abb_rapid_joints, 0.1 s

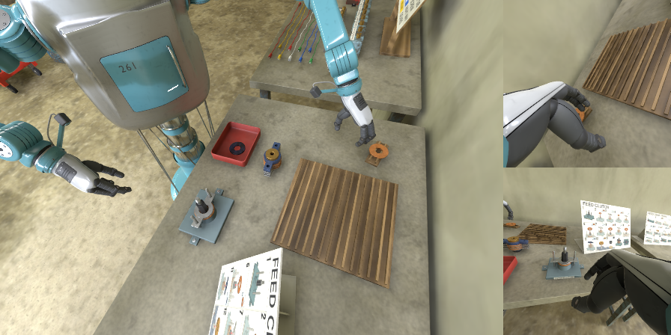R joints 65 76 -80 133 52 -37 71, 399 -186 153, -6 50 -86, 99 14 2, 26, tips 15 18 124, 15 75 125, 7 44 74. L joints 97 62 -115 82 67 -41 47, 557 451 93, -7 1 -100, -97 -22 6, 65, tips 15 -7 124, 21 -86 125, 4 -87 125. Torso joints 369. Base. Camera 844 5 638, -52 20 -83, 48 87 -9
T_ROB_R: MoveAbsJ [65.2,76.2,-80.0,133.0,52.0,-36.9,70.8], vmax, fine, tool0;
T_ROB_R: g_MoveTo 26.2;
T_ROB_R: Set_thumb [15.3,18.0,124.5];
T_ROB_R: Set_index [15.2,74.8,125.5];
T_ROB_R: Set_middle [6.6,43.8,73.9];
T_ROB_L: MoveAbsJ [96.7,62.4,-115.2,82.1,67.2,-41.3,47.1], vmax, fine, tool0;
T_ROB_L: g_MoveTo 64.7;
T_ROB_L: Set_thumb [14.7,-6.9,124.4];
T_ROB_L: Set_index [21.1,-86.4,125.3];
T_ROB_L: Set_middle [3.9,-86.7,125.4];
Set_torso [368.5];
Set_base [0.0,0.0,0.0];

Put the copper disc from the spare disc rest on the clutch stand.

T_ROB_R: MoveAbsJ [64.9,76.1,-80.1,132.7,51.7,-36.5,70.9], vmax, fine, tool0;
T_ROB_R: g_MoveTo 26.3;
T_ROB_R: Set_thumb [15.4,18.3,124.4];
T_ROB_R: Set_middle [6.6,43.8,74.0];
T_ROB_L: MoveAbsJ [93.5,56.6,-114.8,66.4,73.2,-38.9,45.6], vmax, fine, tool0;
T_ROB_L: g_MoveTo 65.2;
T_ROB_L: Set_thumb [14.8,-6.5,124.4];
T_ROB_L: Set_index [21.1,-86.6,125.3];
T_ROB_L: Set_middle [3.9,-86.9,125.5];
Set_torso [370.8];
Set_base [0.0,-0.1,0.0];
